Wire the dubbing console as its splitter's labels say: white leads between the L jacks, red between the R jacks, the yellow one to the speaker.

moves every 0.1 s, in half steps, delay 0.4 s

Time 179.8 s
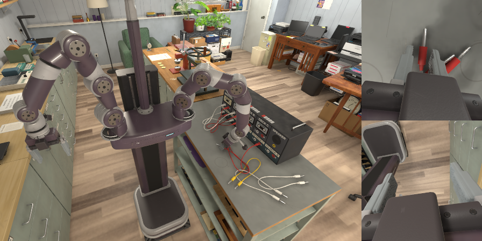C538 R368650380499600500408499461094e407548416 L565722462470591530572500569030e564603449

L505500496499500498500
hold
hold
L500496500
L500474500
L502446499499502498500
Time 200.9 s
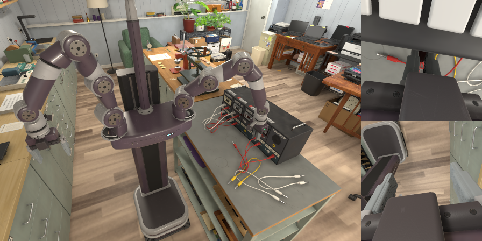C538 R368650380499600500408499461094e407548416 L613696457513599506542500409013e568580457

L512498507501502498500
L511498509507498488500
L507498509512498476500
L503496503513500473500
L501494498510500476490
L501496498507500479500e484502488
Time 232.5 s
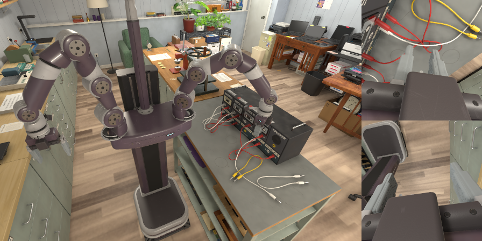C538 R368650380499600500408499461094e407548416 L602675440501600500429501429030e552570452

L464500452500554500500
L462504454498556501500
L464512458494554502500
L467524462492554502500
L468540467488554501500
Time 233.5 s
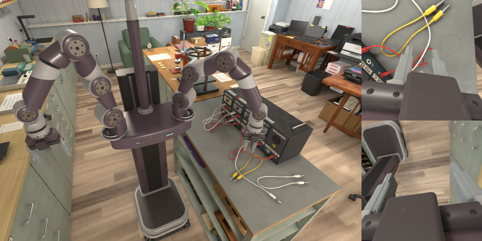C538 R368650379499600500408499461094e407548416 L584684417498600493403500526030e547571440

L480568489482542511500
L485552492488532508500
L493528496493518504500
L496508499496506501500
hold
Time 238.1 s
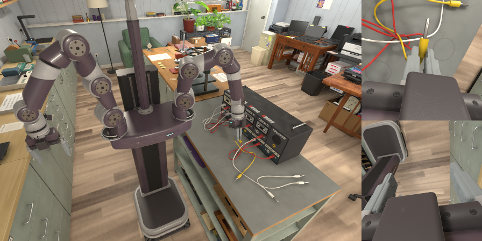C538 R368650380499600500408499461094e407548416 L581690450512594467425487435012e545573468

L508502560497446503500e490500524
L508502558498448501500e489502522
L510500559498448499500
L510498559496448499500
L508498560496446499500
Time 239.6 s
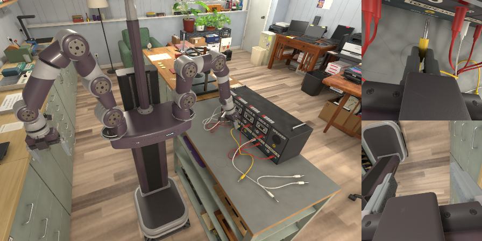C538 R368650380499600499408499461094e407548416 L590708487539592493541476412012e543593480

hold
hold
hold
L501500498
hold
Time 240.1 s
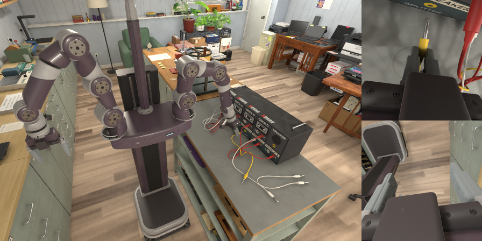C538 R368650380499600500408499461094e407548416 L592714485539592493541476412012e544598479

L499500498
hold
hold
hold
L512498507
L523496516
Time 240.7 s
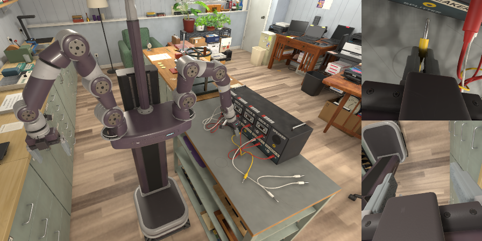C538 R368650380499600500408499461094e407548416 L592715484539592493541476412012e544598479

L525496516
L522498511
L512498505
hold
hold
hold
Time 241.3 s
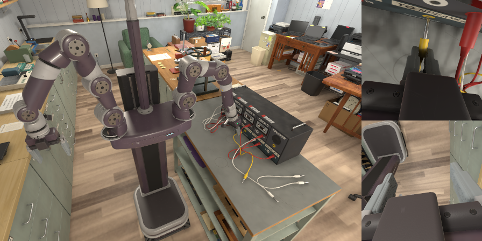C538 R368650380499600500408499461094e407548416 L596714487539592493541476412012e548598481

hold
hold
L498496501
hold
hold
hold
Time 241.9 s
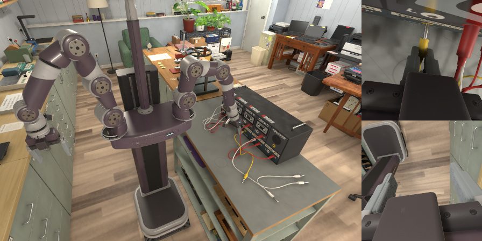C538 R368650380499600499408499461094e407548416 L597714487539592493541476412012e548598481

hold
L509498504
L521500509
L527500513
L531498514
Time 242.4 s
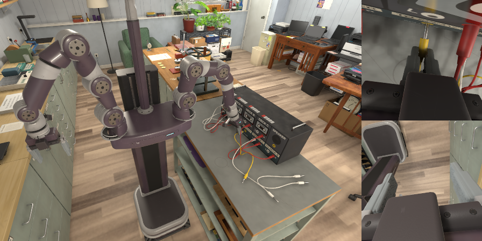C538 R368650380499600500408499461094e407548416 L597714488539592493541476412012e548597481

L535498515
L538498517
L527498513
L524500512
hold
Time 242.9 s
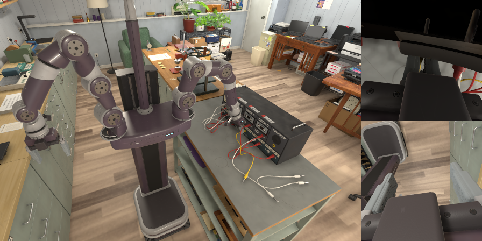C538 R367651379500600500408500461094e407548416 L602714490538592493541476412012e554598484

L522500511
L509500504
L498500499
L493500498
hold
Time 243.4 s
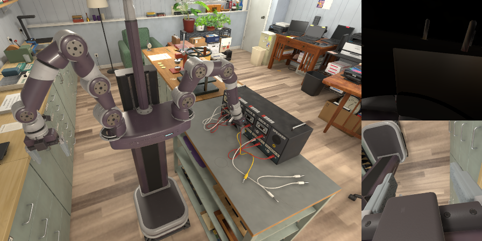C538 R367651379500600500408500461094e407548416 L602714490538592492541476412012e555598484

hold
hold
L495500497500500500510
L495500497500500500508
hold
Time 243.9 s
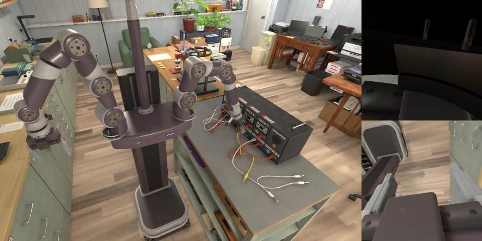C538 R368650380499600499408499460094e407548416 L602714490540592493541476412012e552598483

hold
L496494499
Re500502500 L487472499e496470501
L477448498501500502508
L464428477499502504500
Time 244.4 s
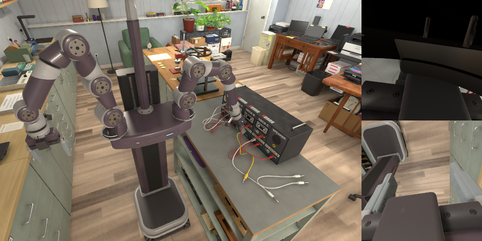C538 R368650380499600500408499461094e407548416 L602714490540591493541476412020e551598483

L462418452499506511500
L473436431497512518500
L491458413494516522504
Re501500502 L500470409495516526500e558452461
Re500504500 L506480409497516528500e553468452
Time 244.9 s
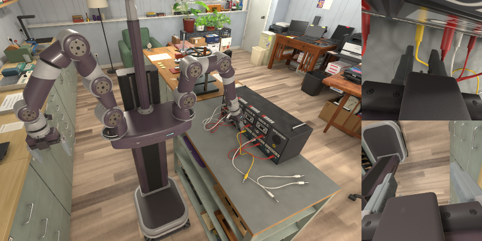C538 R368650380499600499408499460094e407548416 L595700486536593493541478411026e547583480

L512484409501516525500
L518486408502516522500
L531486400505514519500
L545488394508514514500
L559492390509516510500
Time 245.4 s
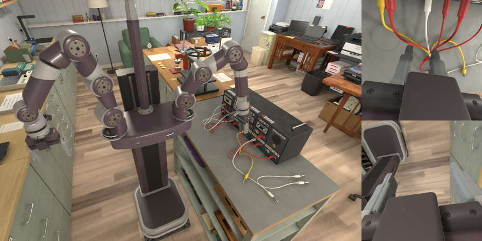C538 R368650380499600500408499461094e407548416 L596692462515598488532483407030e560571468

L566496395509514504500
L575498396509512495500
L581500401509510487500
L584498406509508479500
L588502413507506473500
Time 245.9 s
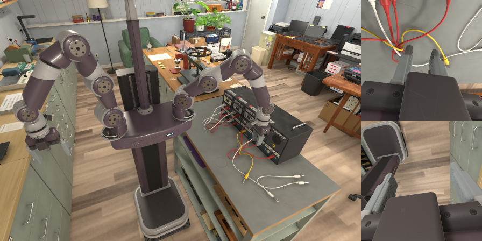C538 R368650379499600500408499461094e407548416 L610689435502600494521494402030e566578448

L599514423507506467500
L600534443506504469500
L597558469502502479500
L587572491498502486500
L568568504498502492500
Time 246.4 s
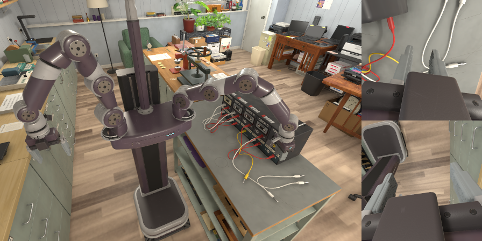C538 R368650379499600500408499461094e407548416 L634691410520598503513500401030e571595432

L542548509
L518522505
hold
L500498500
hold
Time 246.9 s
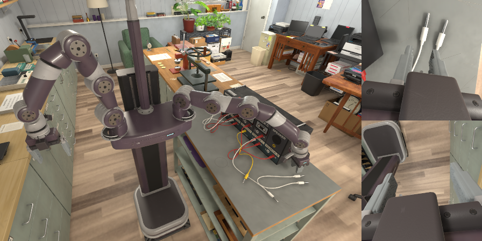C538 R368650380499600500408499461094e407548416 L654707407530595504512500401030e577626431

hold
hold
hold
L497496503
hold
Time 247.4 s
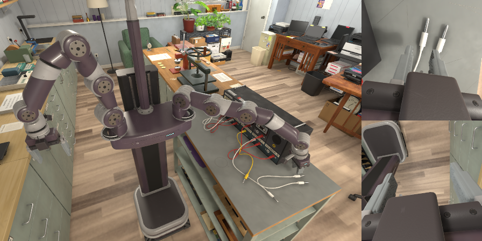C538 R368650379499600500408499461094e407548416 L654708407530595504512500401030e577629431

hold
L499498502
hold
hold
L504510501501502489500
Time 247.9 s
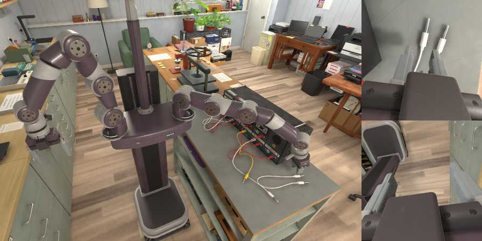C538 R368650379499600500408499461094e407548416 L654708407530595503512500401030e577628431

L512528499502504479500
L516544498503504474500
L516558498504504476500
L510550497502504483500
L504530499
L500514500
hold
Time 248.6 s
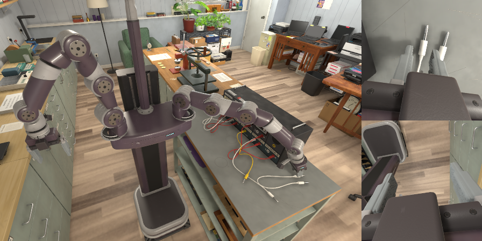C538 R368650379499600500408499461094e407548416 L657718407545589505509501400030e577632429

hold
hold
hold
L498500501500500500470
hold
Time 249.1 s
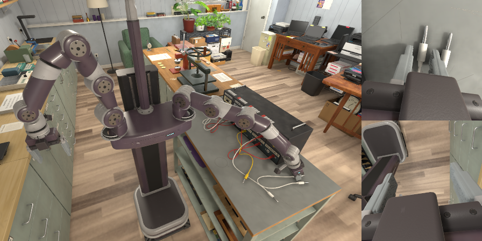C538 R368650379499600500408499461094e407548416 L658722407548587504508500400030e576636429

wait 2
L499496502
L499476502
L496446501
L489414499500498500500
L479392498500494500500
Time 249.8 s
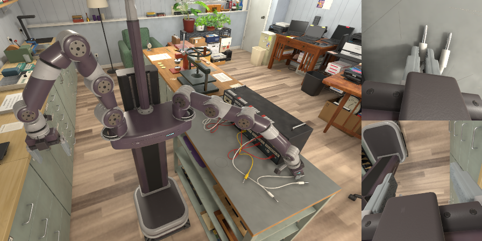C538 R368650379499600500408499461094e407548416 L658722406548587504508500400012e576636429

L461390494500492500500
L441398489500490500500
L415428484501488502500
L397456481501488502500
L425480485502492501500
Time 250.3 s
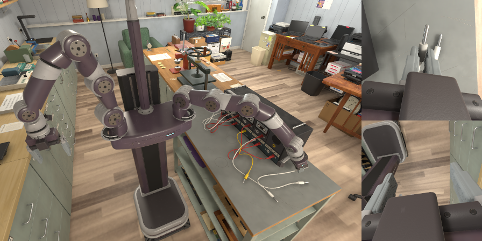C538 R368650379499600500408499461094e407548416 L654700406549587505511499401014e574610428

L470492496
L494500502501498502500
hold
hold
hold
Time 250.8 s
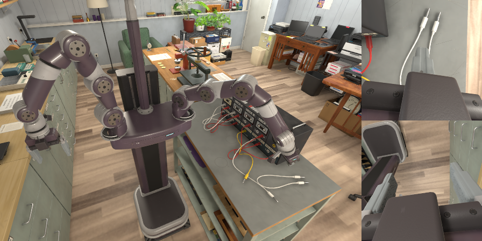C538 R368650379499600500408499460094e407548416 L636690402548587509518500402000e565593424

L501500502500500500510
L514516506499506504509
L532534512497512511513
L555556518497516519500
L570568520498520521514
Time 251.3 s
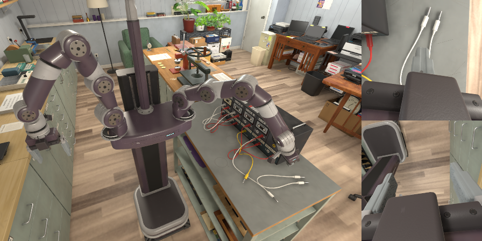C538 R368650379499600500408499461094e407548416 L636690402547588509519500402010e565593424

L561562516497520519500
L543544513497514513500
L521522507498508507500
hold
hold
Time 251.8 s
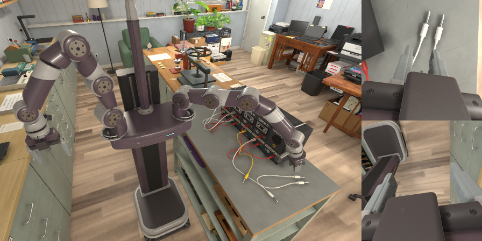C538 R368650380499600500408499461094e407548416 L651705406534594502505501400030e576616430

hold
L508518500499502490500
L520542497499504482500
L517556495500504484500
L513558494500504485500
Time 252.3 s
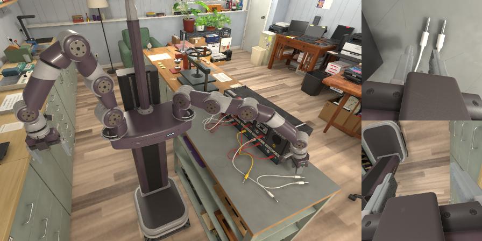C538 R368650379499600500408499461094e407548416 L653708407531595501501500400030e578625431

L505542496
L500524500
hold
hold
hold
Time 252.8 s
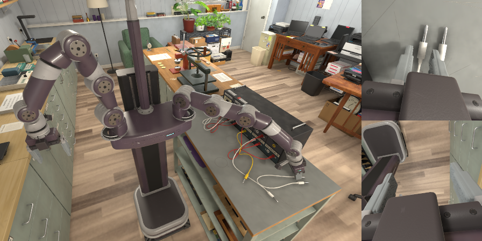C538 R368650379499600500408499461094e407548416 L657721406542591499498500400030e577636431

L498500501500500500470
hold
hold
hold
L499494502
L499470502
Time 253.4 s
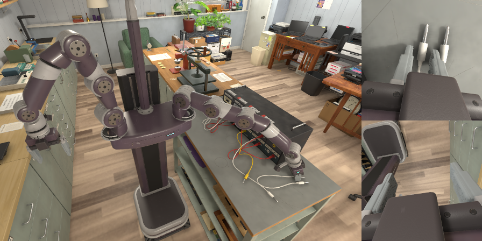C538 R368650379499600500408499461094e407548416 L657722405542591499498500400014e577638431

L496438501
L487404499500496500500
L472384497500490500500
L448386492500488500500
L422402486501486502500
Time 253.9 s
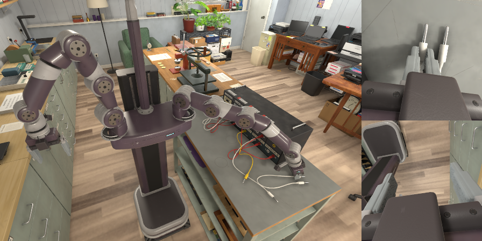C538 R368650379499600500408499461094e407548416 L657718406542591499498500400012e577629431

L397436481501482502500
L378466480502482501500
L372488481502482501500
L371496492501480502500
L391500532501478502500
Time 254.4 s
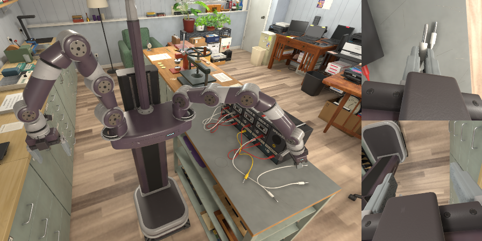C538 R368650380499600500408499461094e407548416 L644692403543590502507499400012e568596427

L418502579501476502500
Re500502500 L461504613499476502500e501466541
L498504629501480502500
L517512630500482500500
L521524621502484499500
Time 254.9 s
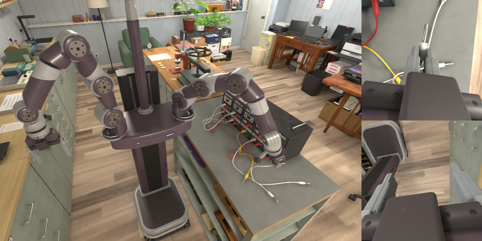C538 R368650379499600500408499460094e407548416 L613689404541590511525500403012e555581425

L517562584502488499500
L513598540
L508600514
L505576505
L501542502499500498500
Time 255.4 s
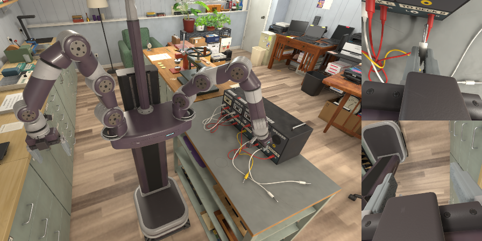C538 R368650380499600500408499461094e407549416 L614694436538591517541500409012e563582439

hold
hold
hold
L511498503
L524498506
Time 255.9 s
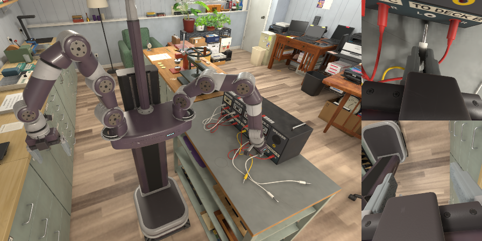C538 R368650379499600500408499461094e407549416 L615714439538591518542500409012e568597438

L525500508
L519498507501502498500
L510496506
hold
hold
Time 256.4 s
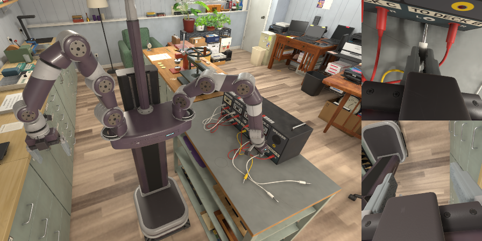C538 R368650379499600500408499461094e407549416 L618714440538591518542500409012e570598439

hold
L508498506
L517498510
L524498512
L529498515500498500500
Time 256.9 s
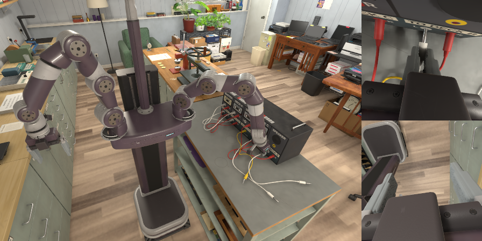C538 R368650380499600500408499461094e407549416 L620714441539590518541500409012e570598440

L530498517
L531498516
L524498512
L520498511
hold
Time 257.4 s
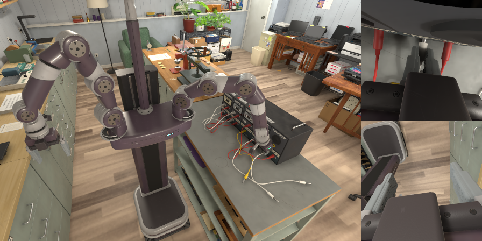C538 R367651379500600500408500461094e407549416 L625714443538591517541500409012e573599442

L517498510
L507498504
L496498499
L494498500
hold
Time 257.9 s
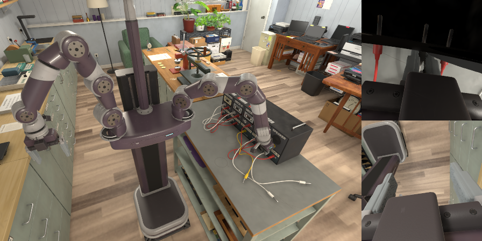C538 R367651379500600500408500461094e407549416 L626714443537591517541500409012e574599443

hold
L494498502500500500515
hold
hold
hold
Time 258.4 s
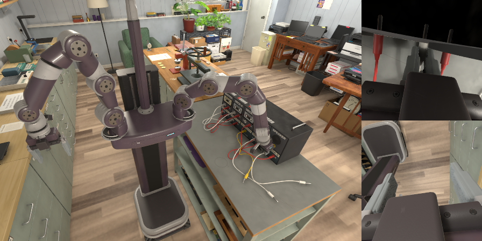C538 R368650380499600500408499460094e408549416 L626714443539591518542500409012e573599442

L498494499
L490474494
L481452493499504502500
L479444493496514509500
L484446496496524516500
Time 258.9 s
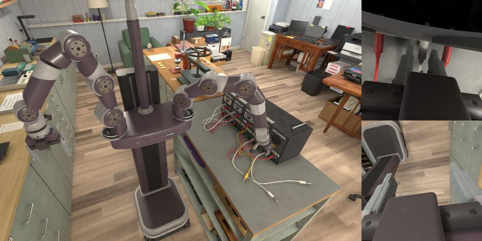C538 R368650380499600500408499461094e407549416 L625713443538591518542500409027e572599442

L489450497495528520500
L491454496495528520500
L492456494497530518500
L490458492497530518503
L490450492496534522500
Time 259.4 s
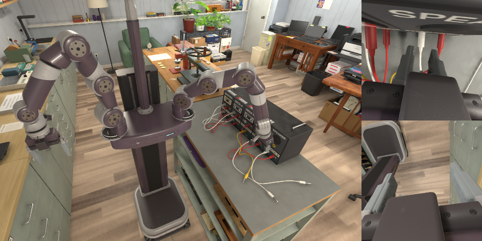C538 R368650380499600500408499461094e407549416 L621700441532594510527500404027e569585445

L491438490497542526500
L489432489499546527500
L486434487503548526500
L481448484503550520500
L475464478504552513500
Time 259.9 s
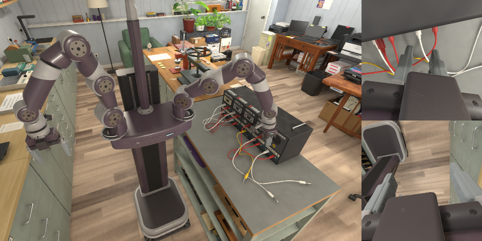C538 R368650380499600500408499461094e407549416 L620686439517599500496501400030e565577449

L469480471502554508500
L464492468501554504500
L462498467501552502500
L463498465500552500500
L463498465500554500500
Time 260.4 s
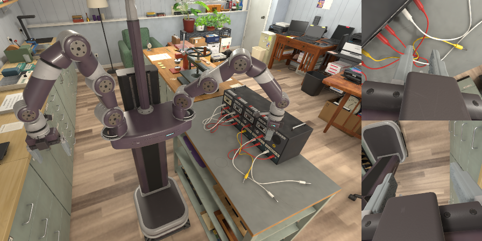C538 R368650380499600500408499461094e407549416 L614675434501600500450500413030e562573448

L463498465500554500500
L463498465500554500500
L461498465500554500500
L465508470498552501500
L472520473494552500500
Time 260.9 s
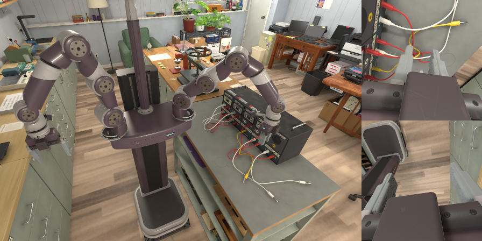C538 R368650380499600500408499461094e407549416 L605675424501600500415500448030e557570443

L478538479487552499500
L484554486484552500500
L489566489480550501500
L491570490478548504500
L492572492476550504500
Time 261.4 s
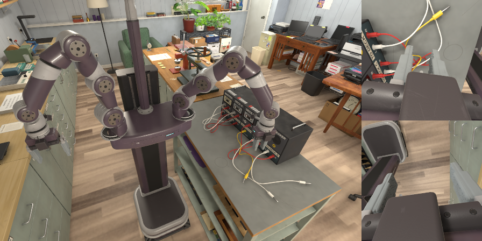C538 R368650379499600500408499461094e407549416 L596679416500600496400500495030e554569439

L492572492477550506500
L494562493481542507500
L495548495485532506500
L495530497488520503500
L498510499494508502500
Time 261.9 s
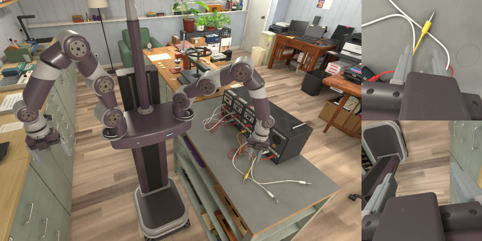C538 R368650380499600500408499461094e407549416 L593698413490597479409500542030e566583439

L498500501
hold
hold
L495510495501502498500
L488528487503506497497
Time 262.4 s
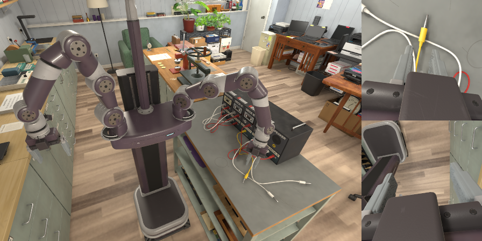C538 R368650380499600500408499461094e407549416 L593706413482595474417500556030e571590439

L482548478505508496500
L480564472505508496500
L484560480505506496500
L492544492
L498524499
